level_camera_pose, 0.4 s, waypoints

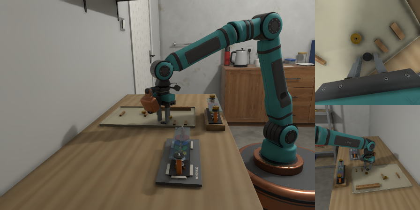R 12 337 939, 0 100 0, 73 0 -68, 36. Camera 1160, -1 27 96, 100 5 0
R503584485500600500573500432036

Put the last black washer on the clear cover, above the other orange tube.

R503586485500600500574500432036
